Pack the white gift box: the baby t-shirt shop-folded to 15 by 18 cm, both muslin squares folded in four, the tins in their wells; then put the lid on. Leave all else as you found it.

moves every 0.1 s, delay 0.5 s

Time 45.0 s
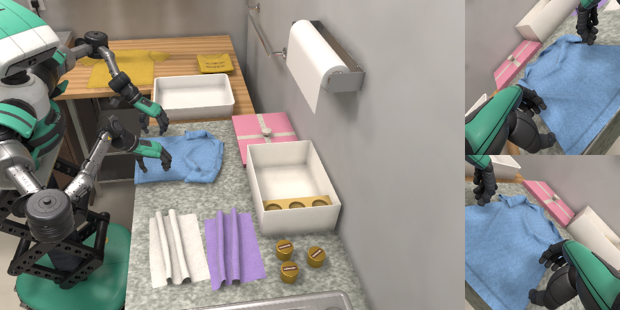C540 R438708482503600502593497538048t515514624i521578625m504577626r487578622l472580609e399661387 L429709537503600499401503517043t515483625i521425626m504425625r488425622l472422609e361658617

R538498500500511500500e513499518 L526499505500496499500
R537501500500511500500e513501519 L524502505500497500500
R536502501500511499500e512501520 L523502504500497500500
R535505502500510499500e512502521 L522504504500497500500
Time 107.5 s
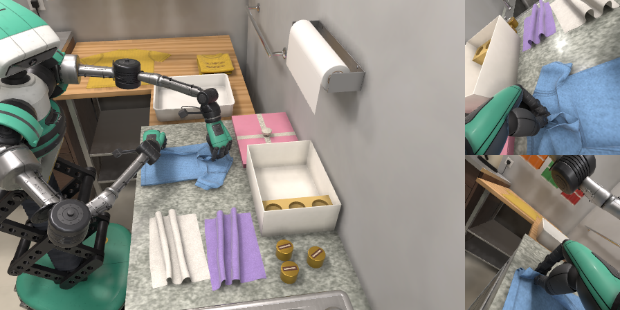C540 R428716515496590544491456589000t515537625i521552626m508554627r487547622l472549610e401679396 L487715505491598515451482586000t514452623i522446627m504455624r488453622l473451609e406659555

R500499499496500500500t501487499i500510498m501513499r499520501l500521500 L500500498499500500500t501523502i499486500m500479502r500480500l500480500
R500499499495500499500t501484500i500516499m501514500r500513500l501514499 L501499498t501528503i498485499m500482502r500486500l501486500
R500499498495500499500m501508500r500507499l501505499 L501499498t500519502i499491499m500490501l501493499
R500499498495500499500t500496500i500506500m501503500r501502499 L500500498499500499500t500506500i500498499e500497502
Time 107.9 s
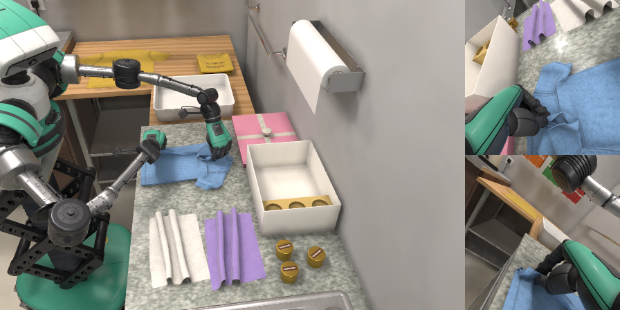C540 R428716514496591542491458590000t514538625i521553626m503554627r487548621l472550610e401679396 L487715505491598515451482586000t514452623i522446627m504455624r488452622l472450609e406659555

R499499498495500500500 L500500498t500499500m500498500
R500499498495500500500i500498500m500499500 L501499498l500499500
R500500498495500500500
R500500498496500499500 L500500498t500499500
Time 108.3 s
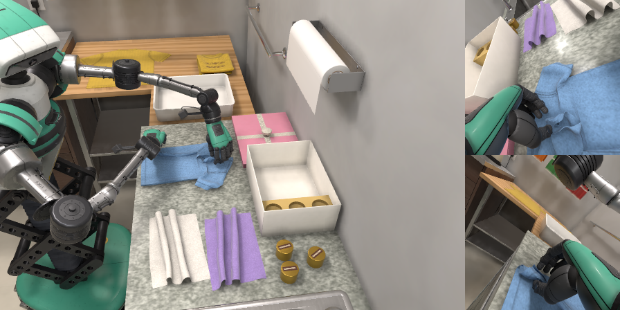C540 R429716513496593536491464593025t515527624i521566625m504568625r487568622l472571610e403676397 L487715504491599514451483586026t515474624i521432626m504434625r487432622l472431610e406659555

R500499499496500499500 L500500498499500499500
R500499499495500499500 L501499498
R500499499496500500500 L501499498
R499499499498500500500
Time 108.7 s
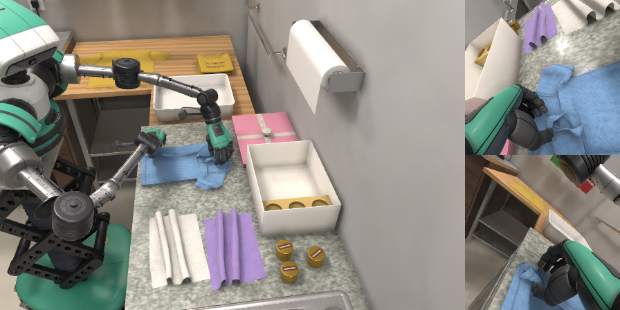C540 R429716512497596528491471595029t515525624i521569625m504569625r488569622l472571610e405674398 L488715503492599513451485586029t515476624i521431625m504432625r487431622l472429609e407659554

hold
R500500500
hold
R500500500499500500500
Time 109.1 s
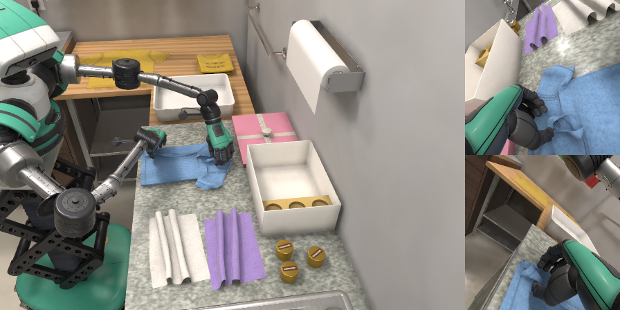C540 R429716511498597523490477597028t515525624i521568625m504569625r488569622l472571610e406672399 L488715503493599513451486586028t515475624i521431625m504432625r487431622l472429609e407659554

R500499498497500500500 L500499499499500500500
R500499496496500500500 L501499497498500499500
R500497494493499499500 L501497495497500498500
R501495492491500499500 L501494496496500498500
R502491489491501499500 L499489499495500498500
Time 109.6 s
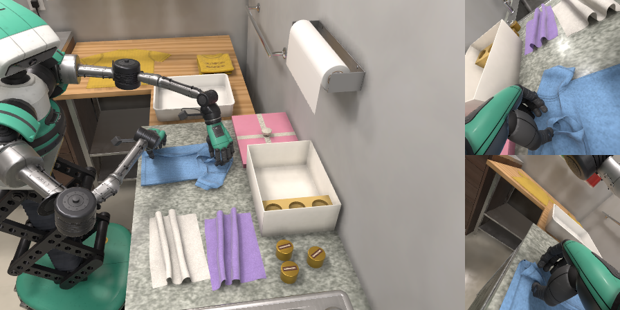C540 R429716511498598521490479597028t515525624i521568625m504569625r488569622l472571610e406672399 L488715502493599512451486586028t515475624i521431625m504432625r487431622l472429609e407659554

R502485486493502499500 L498483503495500497500
R503475484494505499500e499481492 L495473510496500497500
R504468483495508500500e498479490 L492466515496500498500
R504471482497509500500e494483488 L489468518497500499500
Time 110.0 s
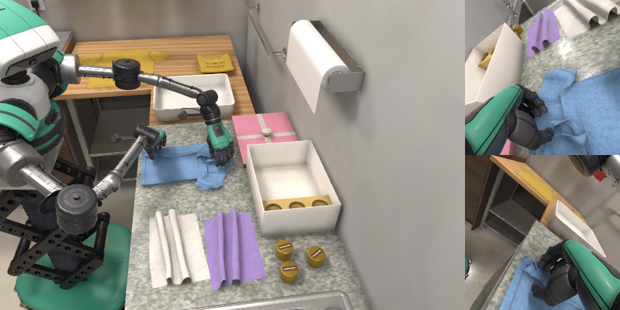C540 R429715509498599514490485598028t515525624i521568625m504569625r488569622l472571610e407670400 L488714501494599510451489586028t515475624i521431625m504432625r487431622l472429609e406659554

R505478481498509500500 L488476518
R509484478499508500500 L487483517499500500500
R511489476500508501500 L484490516
R513491475500508501500 L481492516500501501500
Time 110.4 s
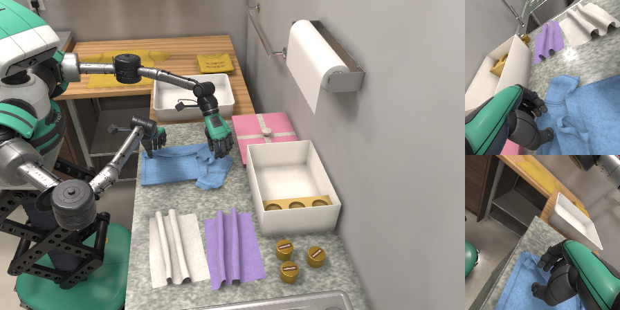C540 R430707502500600502495498600028t515525624i521568625m504569625r488569622l472571610e408664398 L487705503499600503450497587028t515475624i521431625m504432625r487431622l472429609e405658563

R515492474500508500500 L478492516500502501500e487495526
R518494473499508500500 L475493516500502500500
R521494472499508500500 L473494517500502500500
R523495471500508500500 L472495516500502501500
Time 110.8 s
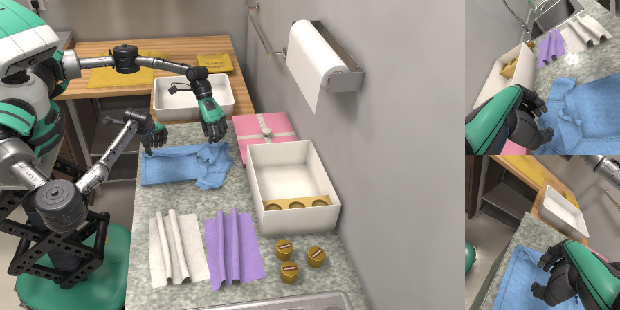C540 R434698493500600500509500600028t515525624i521568625m504569625r488569622l472571610e404658392 L482695510500600500450500587028t515475624i521431625m504432625r487431622l472429609e402654575

R523497471500507500500 L471497516500502501500
R521498473500506500500 L473498514500502501500
R519498477500506500500 L476498512500502501500
R514499483499504500500 L482499508500502501500
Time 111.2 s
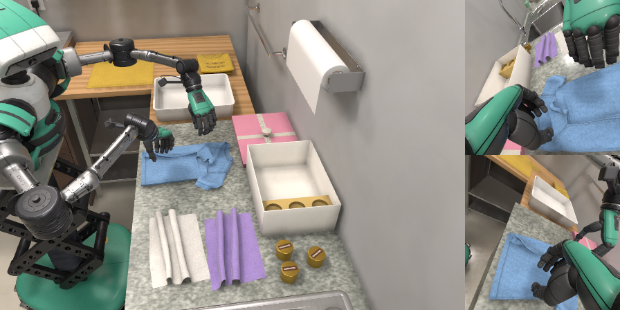C540 R441695481500600500521500598028t515525624i521568625m504569625r488569622l472571610e398657385 L472692517501600500452500588028t515475624i521431625m504432625r487431622l472429609e396653587

R509500489499502500500 L488500505
R505500494 L494500503
hold
hold
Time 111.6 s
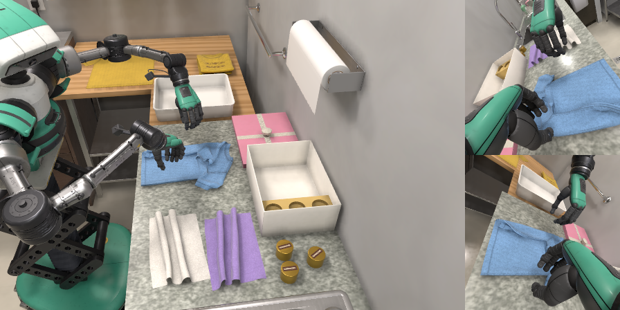C540 R450694469500600501531499595028t515525624i521568625m504569625r488569622l472571610e393656381 L460691524500600500455500589028t515475624i521431625m504432625r487431622l472429609e388653598

hold
hold
hold
R500499501
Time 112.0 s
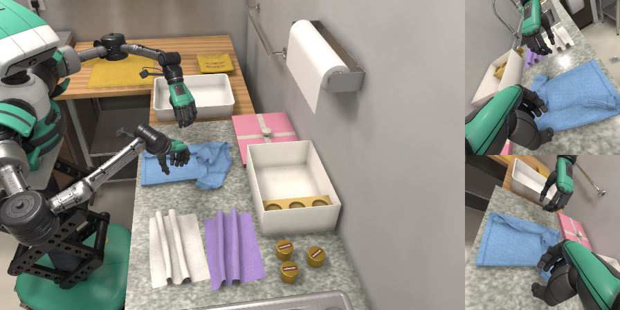C540 R454694465499600500534500594028t515525624i521568625m504569625r488569622l472571610e392656380 L456691526500600500456500590028t515475624i521431625m504432625r487431622l472429609e384654602

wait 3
R505500501t500494500i500507500m500507500r500507500l501507500e503497502 L497500497500501500500t500506500i500495500m500494500r500494500l500494500
R512501503500499500500t500491500i500510500m500509500r500509500l501509500 L493501493t500511500i500489500m500489500r500488500l500490500
R521502504500497500500r500508500 L490503487500502500500t500511500i500489500m500489500l500490500
R529505505500496500500i500504500 L487504483500503500500l500493500e501498499
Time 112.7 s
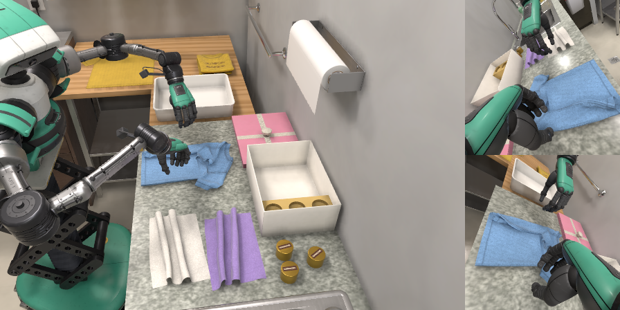C540 R454693465500600500534500594028t515525624i521568625m504569625r488569622l472571610e392656380 L456691526500600500456500590028t515475624i521431625m504432625r487431622l472429609e384654602

R533507506500496500500 L485505479500504500500
R533509507500495499500 L484506476500504500500
R532511507500495499500 L483507474500505500500
R529512506500496499500 L484506474500505500500
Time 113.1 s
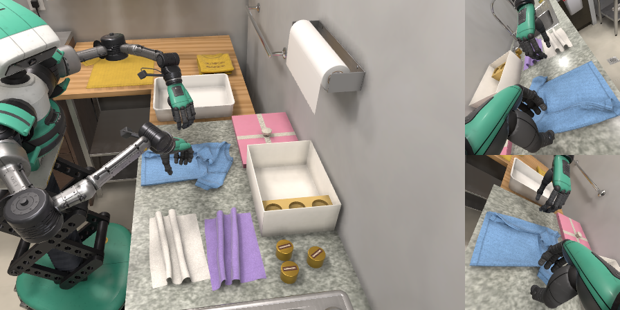C540 R457694466499600500533500594042t515519624i521576625m504576625r488576622l473578610e394655382 L454691524500600500457500590043t515482624i521424625m504424626r487423622l472422610e384654602

R525514505500496499500 L486507474500505500500
R521515505500496499500 L486508473499505500500
R517516504500496499500 L487508474499505500500e510501489
R513516504500496499500e508503514 L488507474500505500500
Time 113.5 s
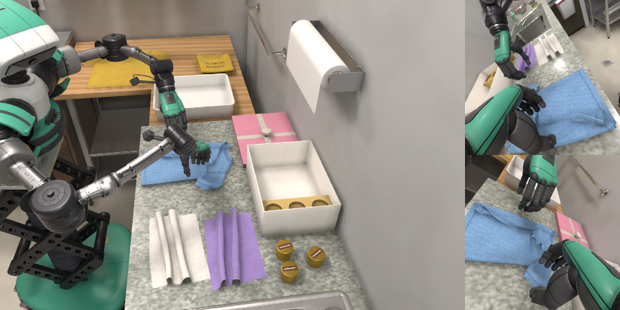C540 R470697468499600500527500596046t515516624i521578625m504578625r488578622l473580610e403658391 L448693516500600500462499592052t515487624i521420625m504420625r487420622l472417609e386654601

R510519503500497500500 L489508473500506500500
R509520502501497499500 L490508472500506500500
R506523502502497499500 L491509474500505500500
R504521502502498499500 L494507477499504500500
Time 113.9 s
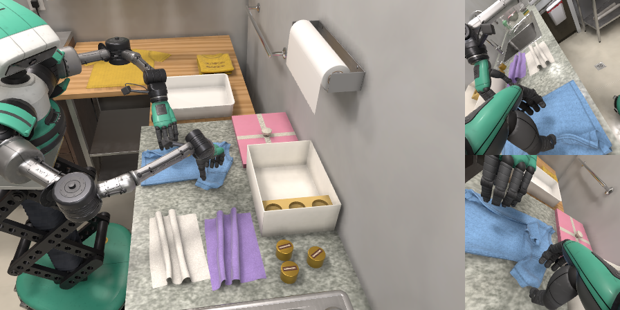C540 R482704471499600500519500598047t515516624i521578625m504578625r488578622l473580610e410661401 L441697503500600500470500595052t515487624i521420625m504420625r487420622l472417609e389656596

R502516502 L496506483499504500500
R500511501501499500500 L497504489
R499505500 L498501495
hold
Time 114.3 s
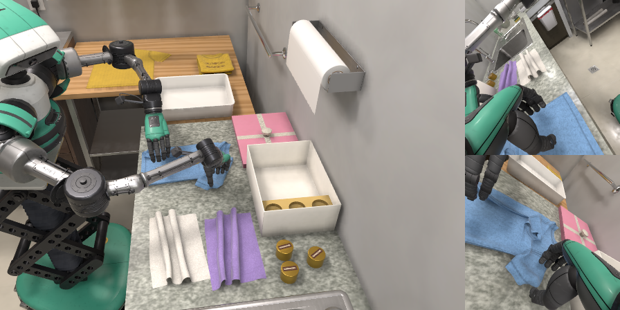C540 R487712472500600501514499599047t515516624i521578625m504578625r488578622l473580610e413663407 L436701491500600501478499598052t515487624i521420625m504420625r487420622l472417609e394656590

hold
R500500500
Rt500503500i500498500m500497500r500497500l500499500
R500500501t500505500i500495500m500495500r500495500l500497500
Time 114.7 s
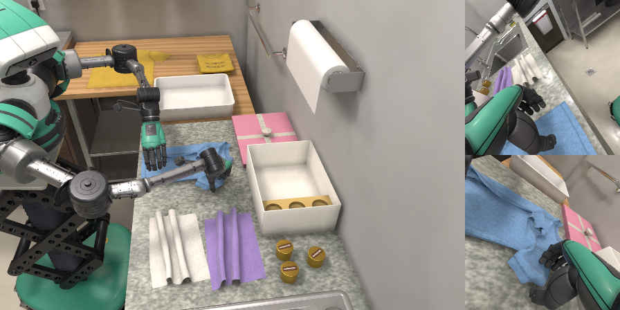C540 R487719473500600503512497599047t515516624i521578625m504578625r488578622l473580610e414667409 L435703484499600500482500598052t515487624i521420625m504420625r487420622l472417609e398658584

R500500501r500495500
R500501502501500500500t500504500i500495500m500495500r500495500l500497500
R500501502t500503500i500496500m500495500r500495500l500497500
Rt500503500i500496500m500495500r500495500
R500501502i500496500m500495500r500495500l500497500
Rt500504500i500496500m500495500r500495500l500496500 L500500500
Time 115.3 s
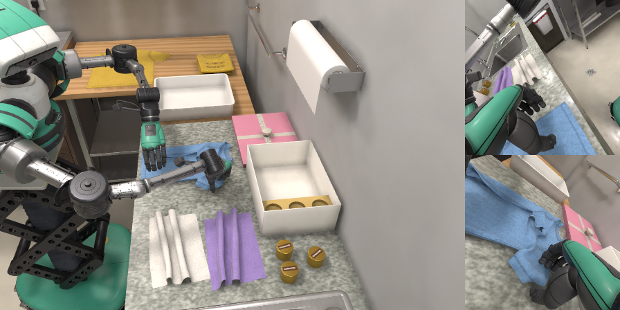C540 R487719473500600503512497599042t515518624i521576625m504575625r488576622l473579610e414667409 L435703484500600500482500598052t515487624i521420625m504420625r487420622l472417609e398658584

R500501502i500496500m500495500r500495500
R500501503t500504500i500495500m500495500r500495500l500496500
R500501503t500505500i500495500m500495500r500495500l500495500
R500501503i500495500m500495500r500495500
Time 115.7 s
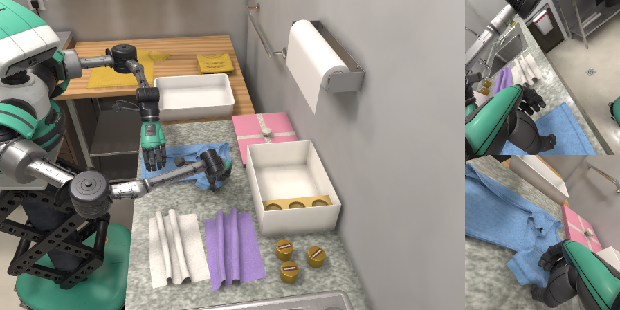C540 R488719474500600504512496599033t515521624i521570625m504569625r488569622l473575610e414668410 L435703484500600500482500598052t515487624i521420625m504420625r487420622l472417609e398658584

Rt500505500i500495500m500495500r500495500l500495500
R500501502t500505500i500495500m500495500r500495500l500494500
R501501503t500506500i500495500m500495500r500495500l500494500
R501501503t500506500i500495500m500495500r500495500l500494500
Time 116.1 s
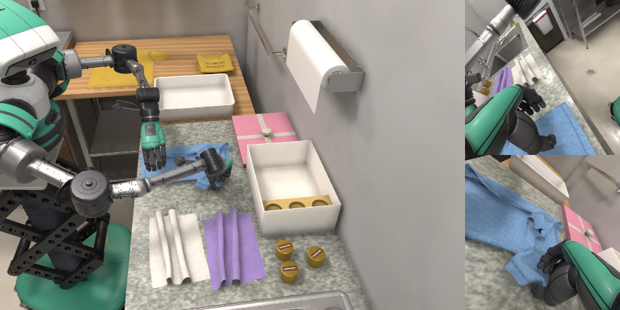C540 R488719474500600504512496599026t515523624i521565625m504563625r488563622l473571610e414668410 L435703484500600500482500598052t515487624i521420625m504420625r487420622l472417609e398658584

R500501503t500506500i500495500m500495500r500495500l500494500
R500501502t500506500i500495500m500495500r500495500l500494500
R500501502t500507500i500494500m500494500r500495500l500494499
Rt500507500i500494499m500495500r500496500l500494499
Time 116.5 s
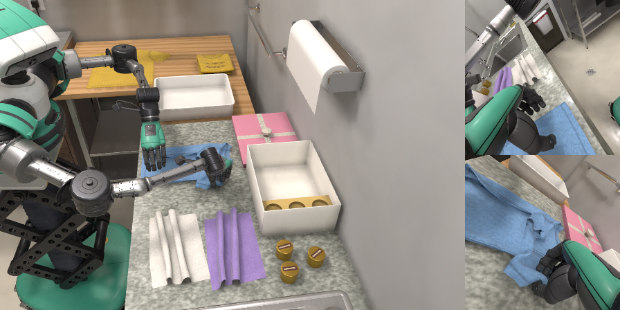C540 R488719475500600504512496599017t515527624i521560625m504558626r488558622l472566610e414668411 L435703484500600500482500598052t515487624i521420625m504420625r487420622l472417609e398658584

Rt500508499l500494500
Rt501513496i499493498m500496498
Rt503531487i498484493m500491495
Rt506545476i497476488m501487492
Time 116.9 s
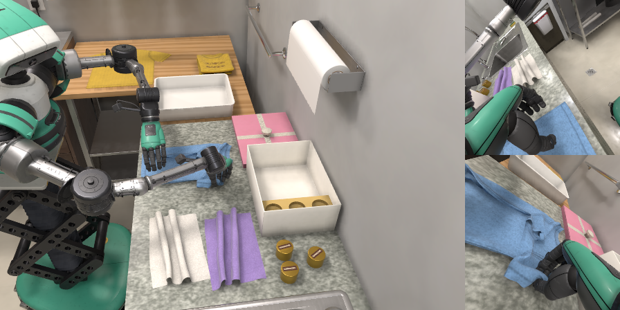C540 R488719477500600504512496599004t515533625i521553626m504552626r488551622l472557610e415668412 L435703484500600500482500598052t515487624i521420625m504420625r487420622l472417609e398658584

Rt507549471i496473485m502485491
Rt506547472
hold
Ri495472485
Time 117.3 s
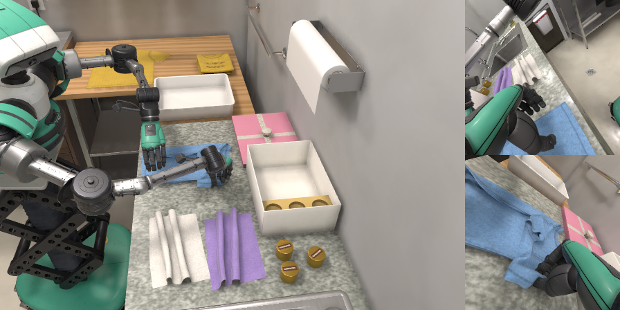C540 R488719477500600504512496599001t515534626i521551626m504549627r488547622l472550610e415668412 L435703484500600500482500598052t515487624i521420625m504420625r487420622l472417609e398658584

hold
hold
R500500500
R500497501
R500494503
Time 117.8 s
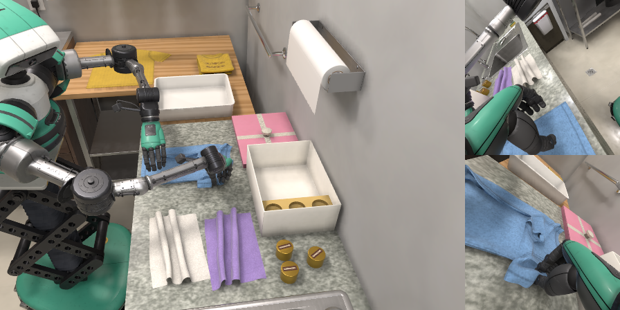C540 R488719477500600504512496599000t516538625i522551626m504548626r488547622l472549610e415668412 L435703484500600500482500598052t515487624i521420625m504420625r487420622l472417609e398658584

R499490504499501500500t506546472
R499487506
R499486507498500500500
R499485508498500500500
R499485510498501500500e503489503
R499485512498501500500
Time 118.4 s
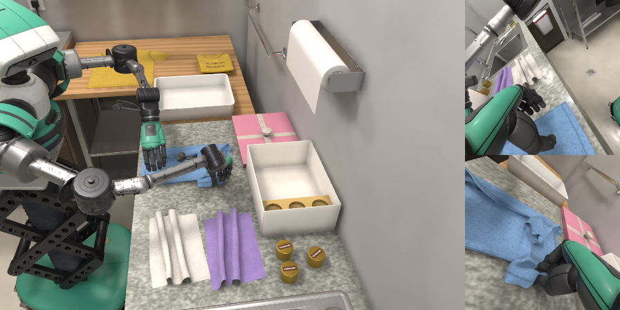C540 R488717478500600504512496599000t516538625i522552626m504547625r488547622l472549610e415667412 L435703484500600500482500598052t515487624i521420625m504420625r487420622l472417609e398658584

R498486513498501500500
R498487513498501500500
R498487514498501501500
R498487516498501501500
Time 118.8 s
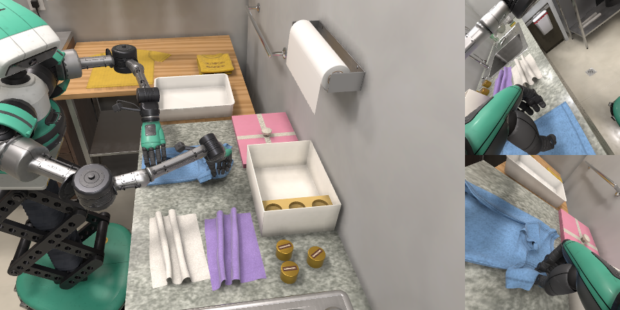C540 R488711481500600501513499599000t516538625i522552626m504547625r488547622l472549610e416665413 L435703484500600500482500598052t515487624i521420625m504420625r487420622l472417609e398658584

R498489518497501500500
R498492518497502500500
R498495517497502500500
R499499518497501500500
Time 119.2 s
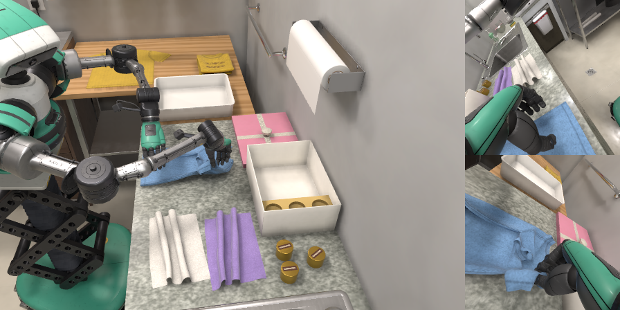C540 R487705486500600498515502599000t516538625i522552626m504548625r488547622l472549610e418661415 L435703484500600500482500598052t515487624i521420625m504420625r487420622l472417609e398658584

R499502518497501501500
R498506518497502501500
R498508518497501500500
R498509517497501500500e502498516
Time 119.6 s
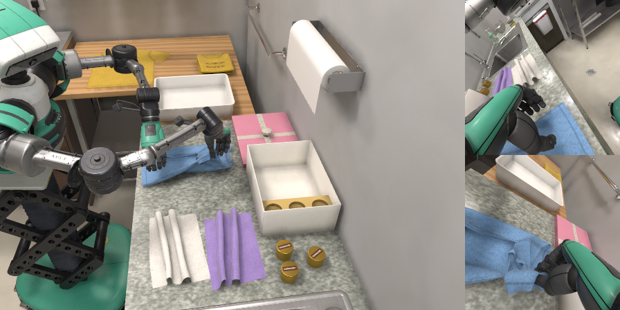C540 R486702494499600494517506598000t516538625i522552626m504547625r488547622l472549610e420658421 L435703484500600500482500598052t515487624i521420625m504420625r487420622l472417609e398658584

R498509516497502500500e502498515
R498509514498502500500e501500513
R498510512498502500500
R499509509498502500500
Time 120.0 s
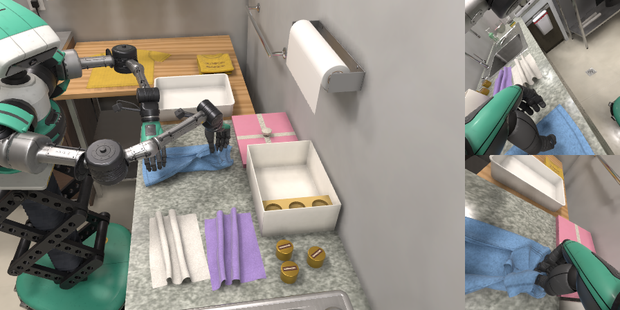C540 R486703501498599489519511598000t516538625i522552626m504547625r488547622l472549610e421657428 L435703484500600500482500598052t515487624i521420625m504420625r487420622l472417609e398658584

R498509507
R499506504499501500500
R500504503
R500502502500501500500
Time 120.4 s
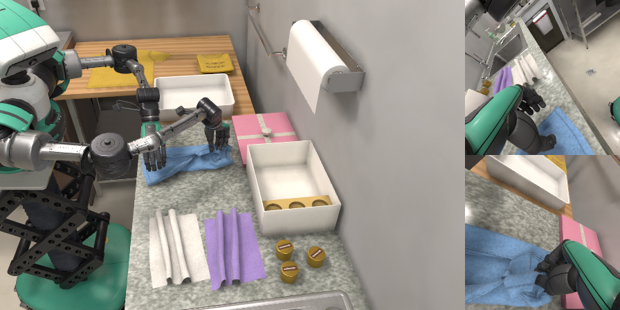C540 R485707508497599485521515597000t516538625i522552626m504547625r488547622l472549610e422657435 L435703484500600500482500598052t515487624i521420625m504420625r487420622l472417609e398658584

hold
hold
hold
hold
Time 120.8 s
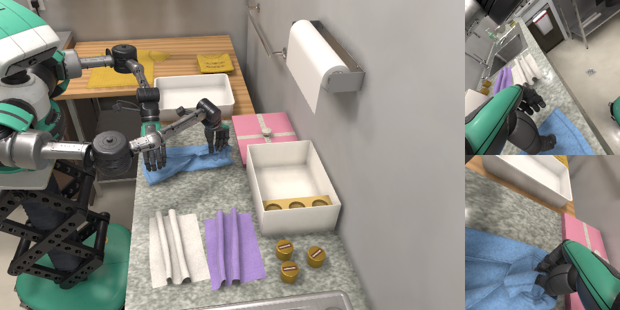C540 R485711510496599483523517596000t516538625i522552626m504547625r488547622l472549610e422657438 L435703484500600500482500598052t515487624i521420625m504420625r487420622l472417609e398658584

L500501500500499500500t500497500i500501500m500501500r500502500l500503500
L500504499500498500500t501489499i500505500m500503499
L501507499500495500500t500497500i500501500m500501500
L501508498500493500500t500490499i500506500m500504500
L501510498500493500500t499504500i500499500m500501500
L500511498500492500500
